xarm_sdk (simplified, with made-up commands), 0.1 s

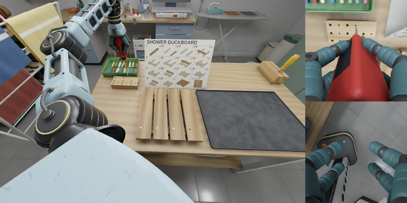R 388 -316 152, 0 0 -100, -20 -98 0, 36, tips 19 -26 131, 19 26 131, -19 26 131, -19 -26 131. L 426 614 241, 0 -2 -100, 68 -74 1, 15, tips 22 15 129, 19 -16 130, -19 -15 129, -19 18 130. Base. Head 44 52. Camera 107 55 554, 44 43 -78, 70 -71 0
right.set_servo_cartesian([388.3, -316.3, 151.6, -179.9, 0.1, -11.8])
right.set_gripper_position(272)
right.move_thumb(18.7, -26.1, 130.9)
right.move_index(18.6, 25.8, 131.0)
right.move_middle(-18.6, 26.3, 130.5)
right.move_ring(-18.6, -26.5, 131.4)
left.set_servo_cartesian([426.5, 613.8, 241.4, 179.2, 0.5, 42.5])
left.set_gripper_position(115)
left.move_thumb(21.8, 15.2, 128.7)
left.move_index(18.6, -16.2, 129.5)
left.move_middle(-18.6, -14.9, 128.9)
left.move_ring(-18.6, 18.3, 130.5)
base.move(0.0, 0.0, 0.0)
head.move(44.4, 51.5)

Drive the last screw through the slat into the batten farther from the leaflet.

right.set_servo_cartesian([388.2, -316.5, 151.5, -179.8, 0.1, -11.8])
right.set_gripper_position(273)
right.move_index(18.6, 25.9, 130.9)
right.move_middle(-18.6, 26.6, 130.6)
right.move_ring(-18.6, -26.2, 131.4)
left.set_servo_cartesian([425.2, 591.8, 245.7, 179.3, 0.5, 42.4])
left.set_gripper_position(4)
left.move_thumb(18.5, -14.3, 111.3)
left.move_index(17.6, 27.8, 96.5)
left.move_middle(-19.1, 27.6, 95.4)
left.move_ring(-19.6, -27.7, 95.5)
base.move(0.0, 0.2, 0.0)
head.move(44.3, 51.5)
